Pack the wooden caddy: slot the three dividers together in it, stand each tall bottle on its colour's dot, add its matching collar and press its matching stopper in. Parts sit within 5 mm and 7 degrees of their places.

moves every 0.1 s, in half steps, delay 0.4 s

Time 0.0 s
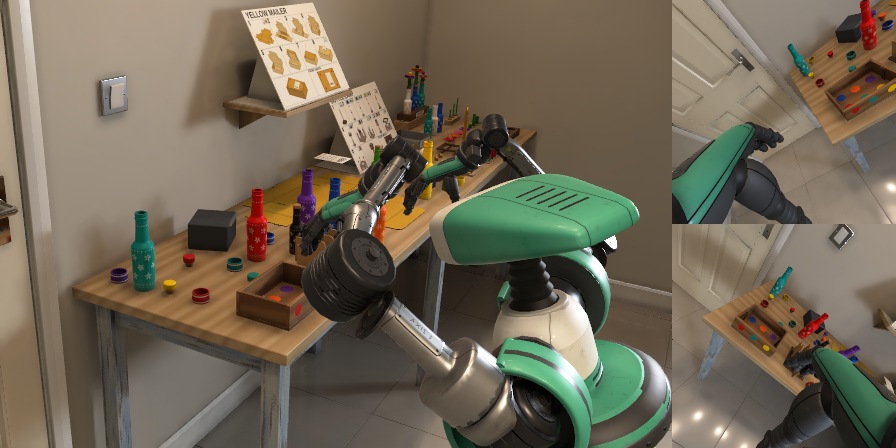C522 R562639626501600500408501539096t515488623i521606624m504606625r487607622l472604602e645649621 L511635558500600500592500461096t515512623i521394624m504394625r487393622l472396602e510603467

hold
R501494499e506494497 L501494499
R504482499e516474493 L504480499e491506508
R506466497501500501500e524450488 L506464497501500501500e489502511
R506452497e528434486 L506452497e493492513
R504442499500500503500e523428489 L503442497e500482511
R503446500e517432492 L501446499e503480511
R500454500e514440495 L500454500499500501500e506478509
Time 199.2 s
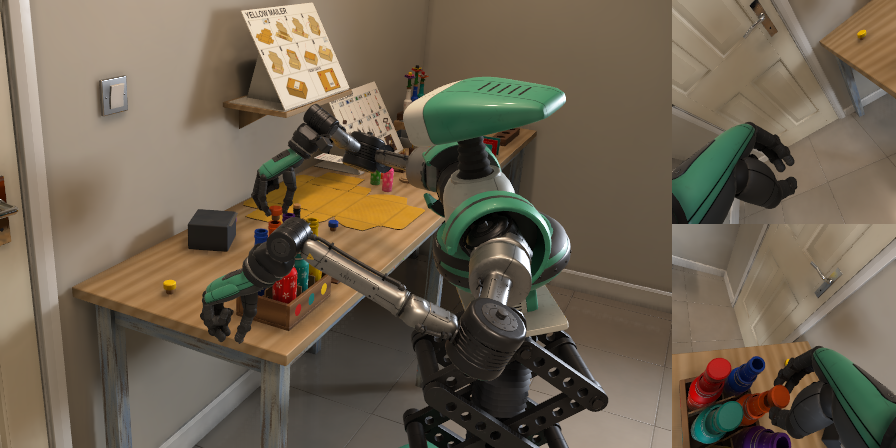C522 R474648645500600497404500472022t515526624i524564626m507563625r490542556l478541551e527635725 L465658523499600500594500465013t515467624i524439625m506439625r490460566l479460559e564639494

hold
hold
Rt502512497i498492498m499496498r500501500
R500500500t501504499i499497499m500498499r500501500
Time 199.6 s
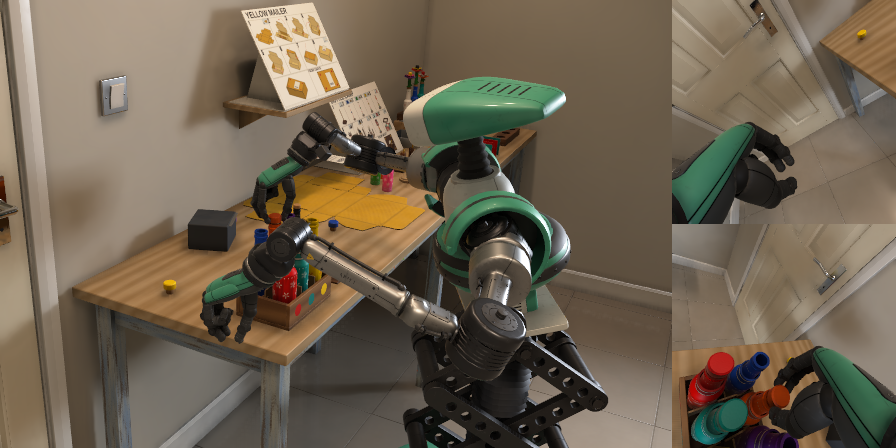C522 R474652645500600497404499472022t515526624i524564626m507563625r490542556l478541551e528637725 L465658523499600500594500465013t515467624i524439625m506439625r490460566l479460559e564639494

Rt500499500i500501500m500501500r500499500
Rt500499500m501502500r500499500
Rt500499500i500502500m500502500
R500496500t500498500i500502500m500503500
R497478500t500495500i500507500m500506501r500500501l500499501
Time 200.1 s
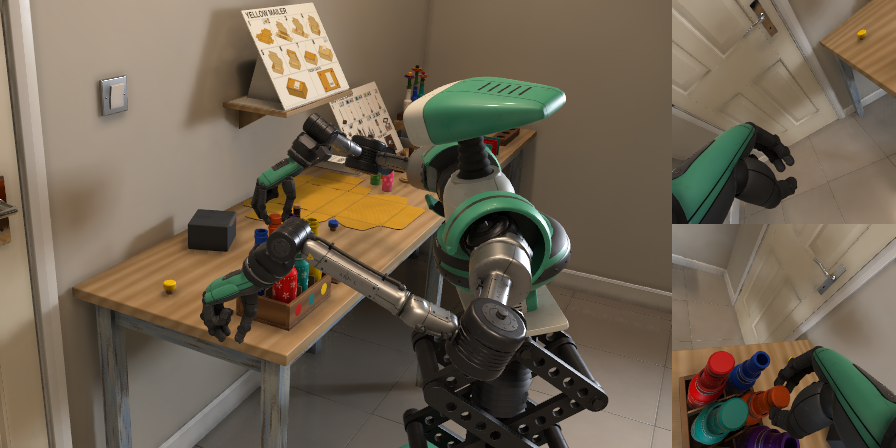C522 R474652645500600497404499472024t515525625i524564626m506563625r490543556l478541551e528637725 L465658523499600500594500465013t515467624i524439625m506439625r490460566l479460559e564639494

R490458501t500490499i500512499m500511500r500498503l500499504
R469458502t500493500i500510499m500510500r500499506l500499503
R443476505t501497500l501499506
R415508507500498500500i499501500r500500503l501499504e482498479
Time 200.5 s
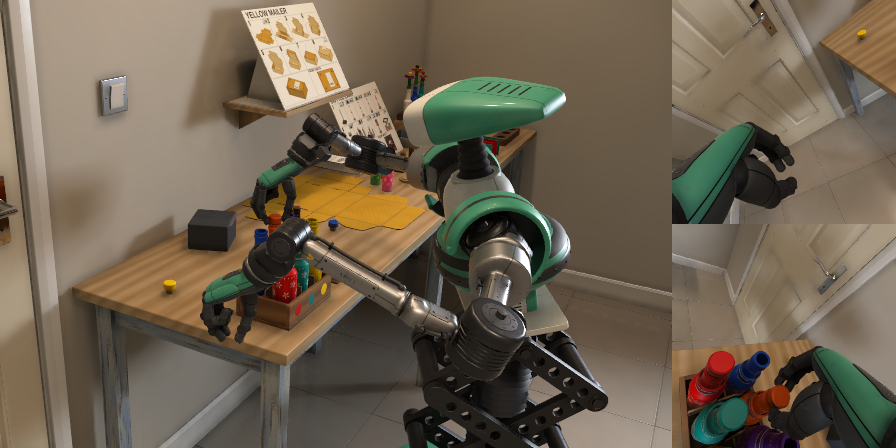C522 R474650645500600497404500472030t514522625i524568626m507567625r490542556l478541551e527636725 L465658523499600500594500465013t515467624i524439625m506439625r490460566l479460559e564639494

R394538508r500500502l501499504
R384560510500496500500r500500502
R384574510501494501500
R387582510500494503500r500500502l500500501
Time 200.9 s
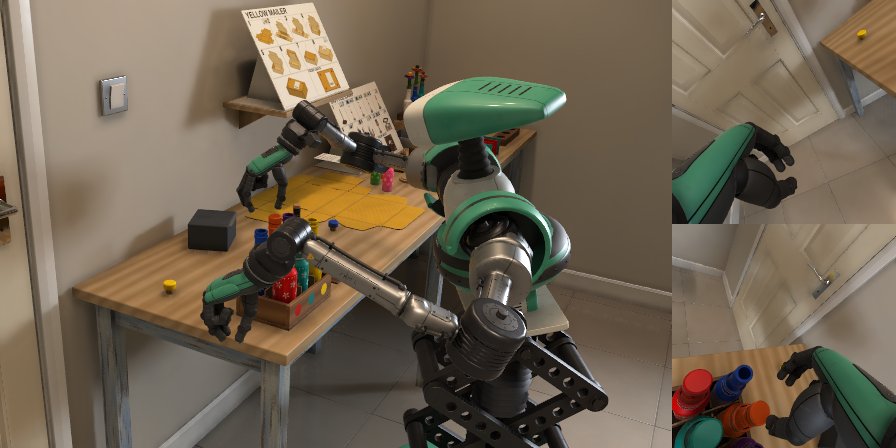C522 R464645645501600497404500472046t515516624i524578625m507577625r490541562l479540557e524634721 L465658523499600500594500465013t515467624i524439625m506439625r490460566l479460559e564639494

R392588510500494503500
R395592510500494503500r500500502
R399598509501494504500e475522446
R409598507
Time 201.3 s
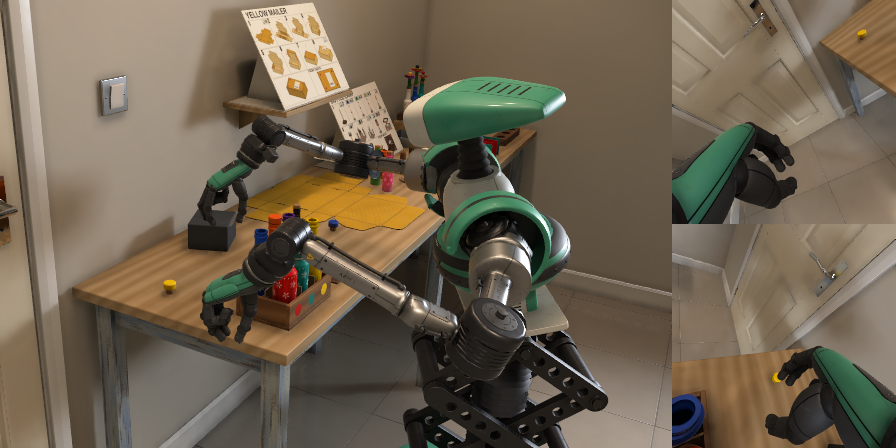C522 R440659647501600497405500468046t515516624i523577625m507577625r490541564l479539559e519639714 L465658523499600499594500465013t515467624i524439625m506439625r490460566l479460559e564639494

R422596506500498503500
R446582505
R469562502
R487532501
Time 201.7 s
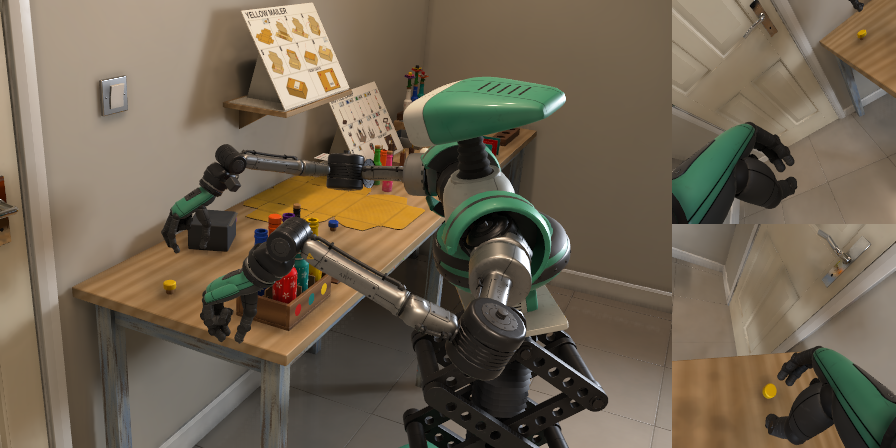C522 R420678649501600498406500465046t515516624i523577625m507577625r490540566l479539560e514643702 L465658523499600499594500465013t515467624i524439625m506439625r490460566l479460559e564639494

hold
R500500500
hold
hold
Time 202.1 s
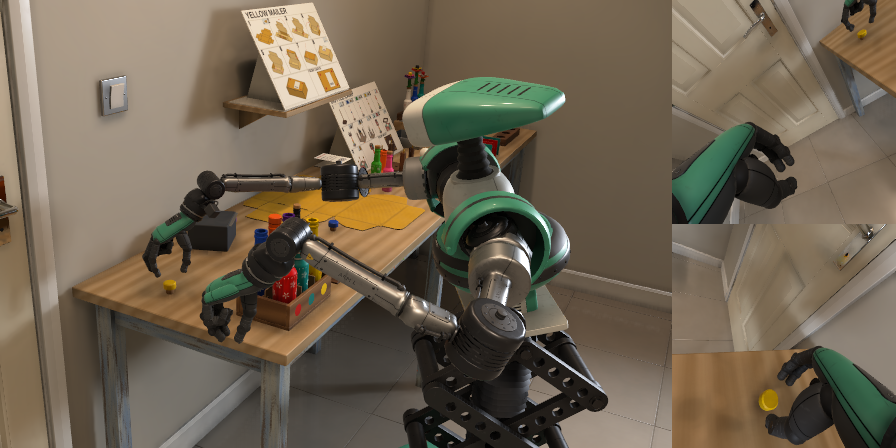C522 R412691650500600497406499465046t515516624i523577625m507577625r490540566l479539560e511647694 L465658523499600499594500465013t515467624i524439625m506439625r490460566l479460559e564639494

R500510500t500505500i500495500m500495500
R500522500
R500530500t500505500i500495500m500495500
R500532500t500504500i500495500m500495500
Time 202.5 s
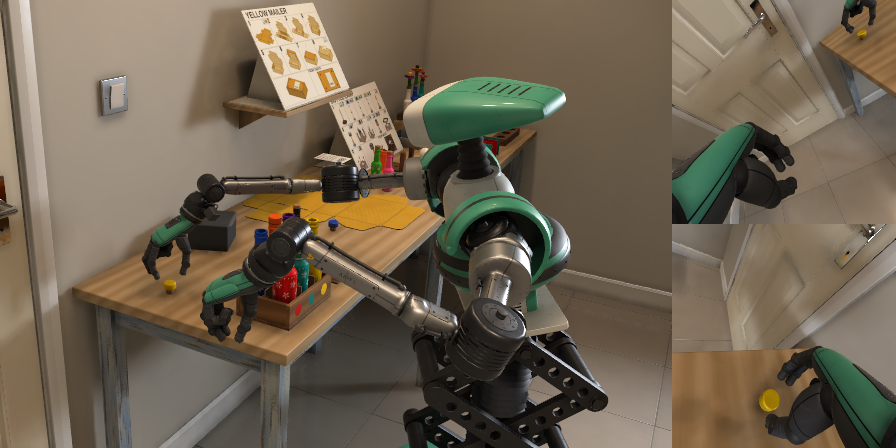C522 R412692650500600497406499465046t515516624i523577625m507577625r490540566l479539560e512647694 L465658523499600500594500465013t515467624i524439625m506439625r490460566l479460559e564639494

R501526499t500504500i500495500m500495500
R501518499t500504500i500495500m500495500
Rt500504500i500495500m500495500
Rt499505500i500495500m500495500
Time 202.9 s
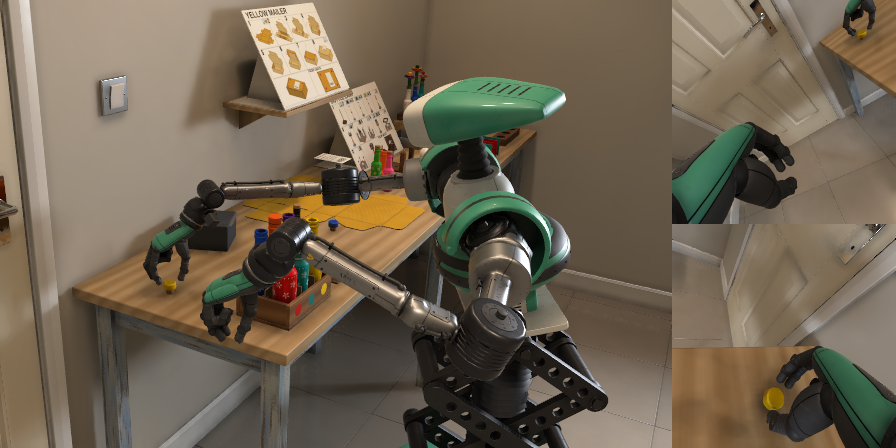C522 R412697650500600498406499465034t515522625i523571625m507571625r490540566l479539560e512649693 L465658523499600500594500465013t515467624i524439625m506439625r490460566l479460559e564639494

Rt499500500i500495500m500495500
Rt500505499i500498499m500498499r500500499
Rt501511497i500497499m500497498r500500497l500500498
Rt502517495i499496498m499495497l501500497
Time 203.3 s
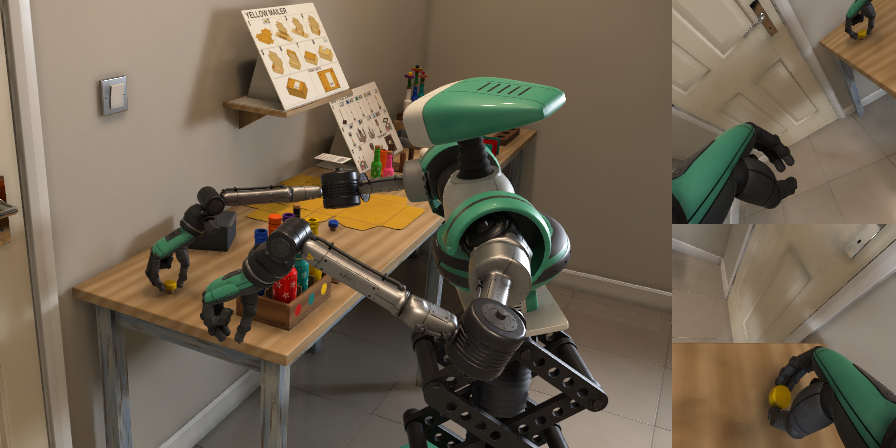C522 R412699650500600497406499465025t515525625i523566626m507566626r490540566l479539560e512651693 L465658523499600500594500465013t515467624i524439625m506439625r490460566l479460559e564639494

Rt502515496r500500497
R501484501t501514496i499492498m499492497r499500497l501501497
R501460501t501513497
R508424500r500500497l500500498
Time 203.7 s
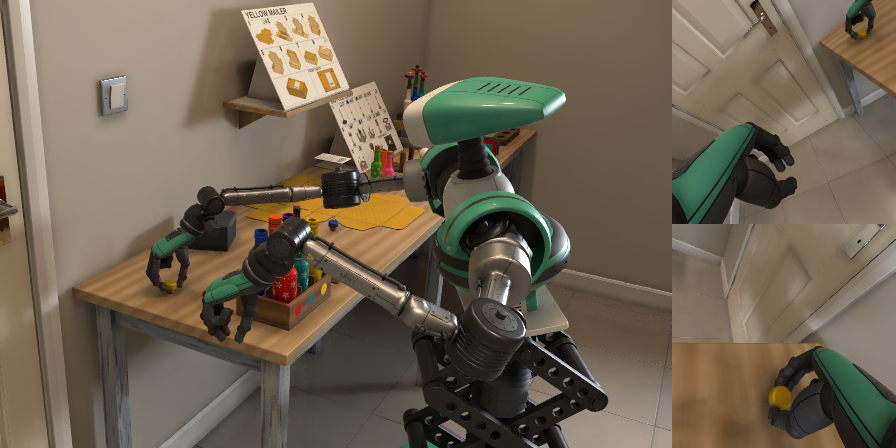C522 R412699650500600497406499465023t515527624i524565625m506566625r491541564l479539558e512651693 L465658523499600500594500465013t515467624i524439625m506439625r490460566l479460559e564639494

R524394499500498500500r500501497l500500498e504460535
R548376501e511456554
R571376501500498500500t501514496r500501497l500501498e518460564
R591384501500496500500e525468568
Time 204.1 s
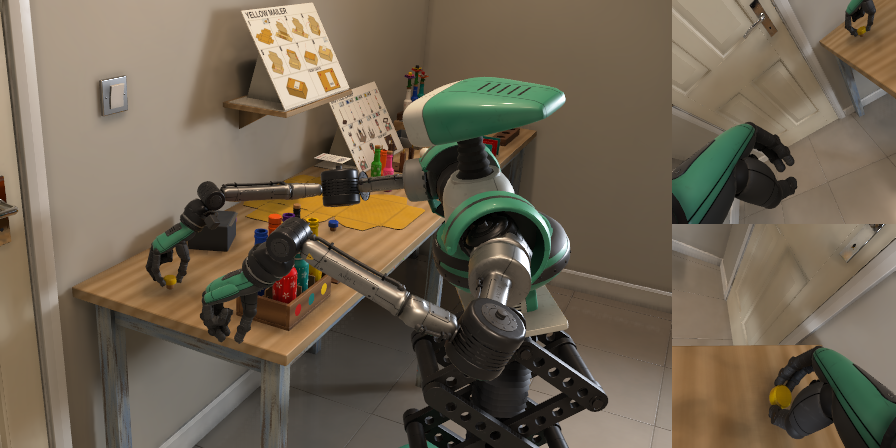C522 R413692650500600497406499465022t516527624i524565625m506565625r490540561l479540555e512648695 L465658523499600500594500465013t515467624i524439625m506439625r490460566l479460559e564639494

R605398501501496499500
R616408502500494497500r500501499l500501498
R624418502500494497500
R630428502500494497500
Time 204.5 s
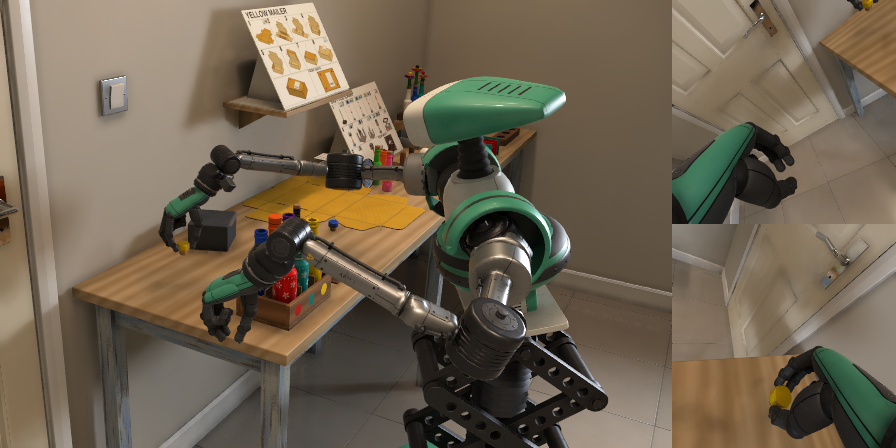C522 R425668650499600498407498463022t516527624i524564625m506565625r490541557l479540553e515640707 L465658523499600500594500465013t515467624i524439625m506439625r490460566l479460559e564639494

R636438502500494497500r499501499e543478556
R640448501500494497500e546478553
R644456502500494497500e546478547
R641470502
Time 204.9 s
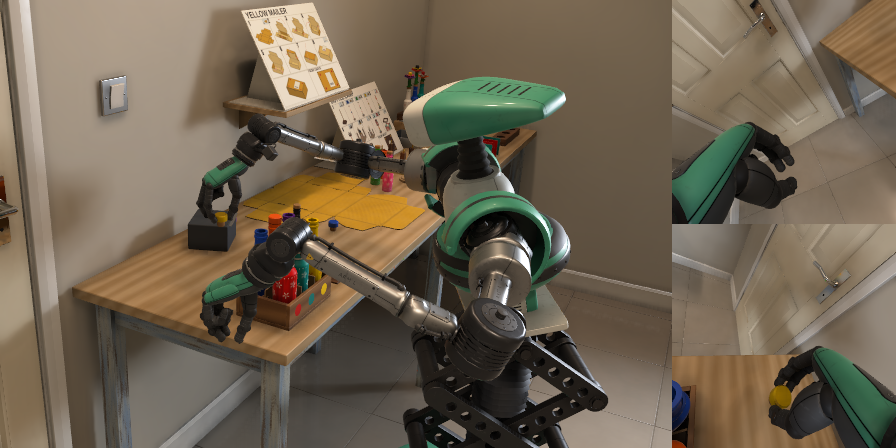C522 R449651650498600498408498460022t516527624i524564625m505565625r490542557l478541551e523637720 L465658523499600500594500465013t515467624i524439625m506439625r490460566l479460559e564639494

R637484503
R616504502500498497500
R582522501
R544524499
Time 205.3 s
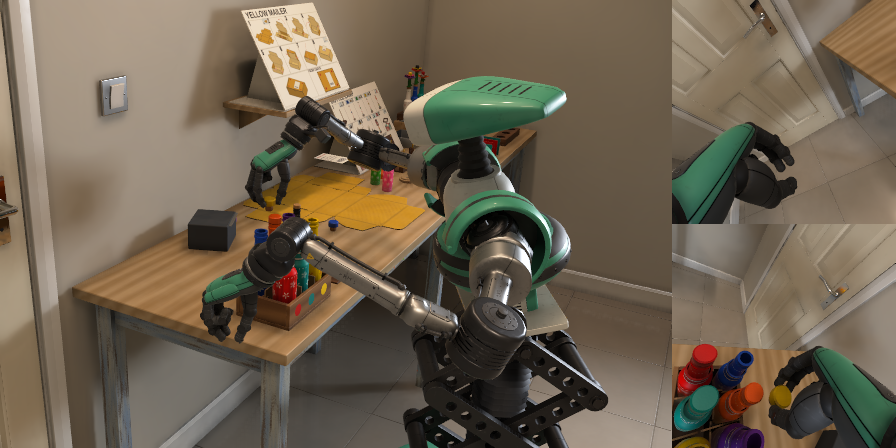C522 R478642651498600498410498457022t516527624i524564625m505565625r490543556l478541551e533633730 L465658523499600500594500465013t515467624i524439625m506439625r490460566l479460559e564639494

R518516499
hold
R500500500
hold
